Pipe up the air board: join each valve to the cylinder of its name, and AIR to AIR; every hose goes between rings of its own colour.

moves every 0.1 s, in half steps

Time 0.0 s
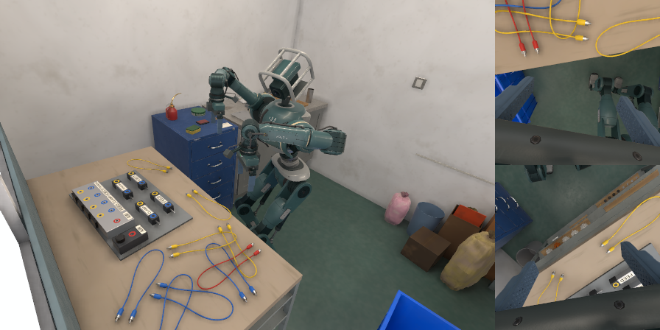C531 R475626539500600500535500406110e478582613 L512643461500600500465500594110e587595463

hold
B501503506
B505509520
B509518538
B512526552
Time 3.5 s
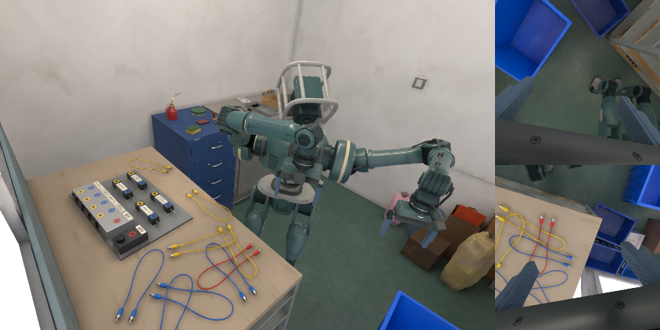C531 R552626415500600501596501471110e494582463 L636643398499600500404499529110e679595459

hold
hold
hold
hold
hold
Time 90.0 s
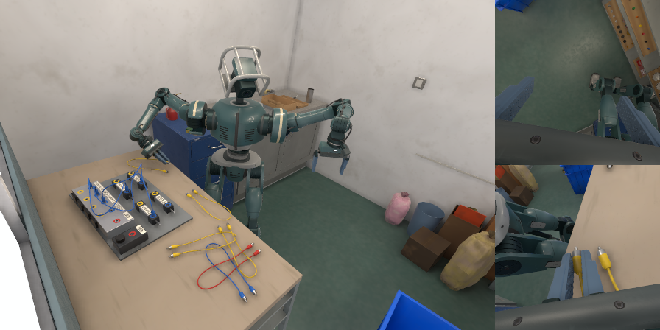C531 R407687556577560478459521411012e387621632 L599643490500600500400500503110e625595560

R444396442558556492500e488446475
R437410434560560492500
R435426433559564490500
R435448431557568488500
R435468431555568488500
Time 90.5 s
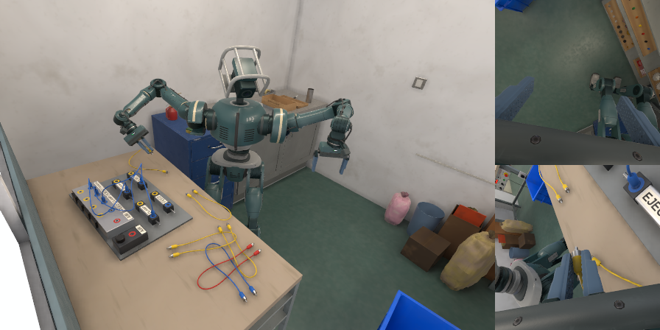C531 R391666540568568472427560466012e382607621 L599643490500600500400500503110e625595560

R433486431555570488500
R433496433553570488500
R435502433549572486500
R435502433547574485500
R433502433547576483500
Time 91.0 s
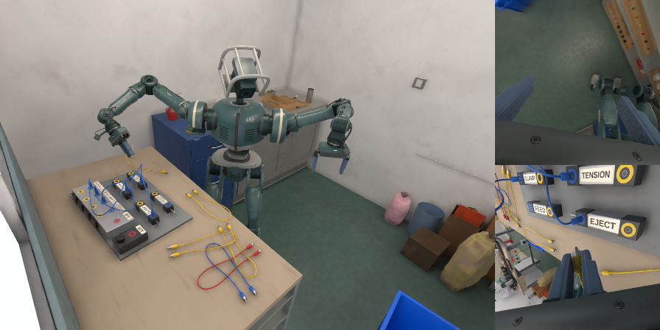C531 R374664523557574466438567542012e376600605 L599643490500600500400500503110e625595560

R433500433545576483500
R435502433541576481500
R435500431539578479500
R433502431537580479500
R433504433534580477500e484516439
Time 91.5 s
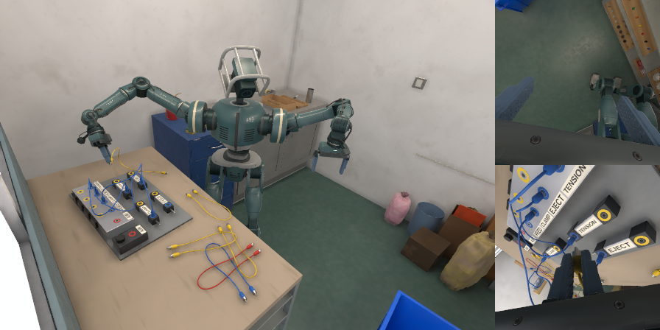C531 R357665505545579459496547588012e371599588 L599643490500600500400500503110e625595560

R435508433532580476500
R435512433530580476500
R439518436526574476500
R446518442520568476500
R450528447518566477500
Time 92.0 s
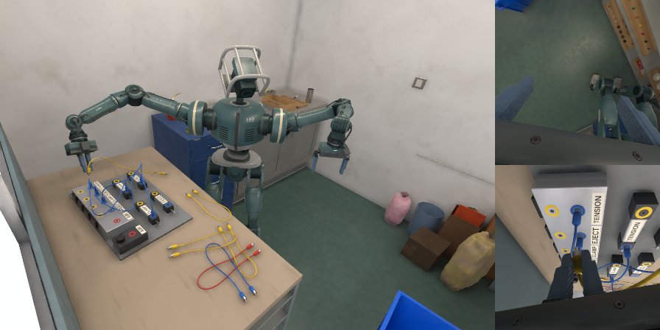C531 R340669489533582454562518576012e368606571 L599643490500600500400500503110e625595560

R452542451516566477500e500528442
R463552461515558481500e499532454
R478550480509540487500
R493538492506520494500
R500518500502508498500
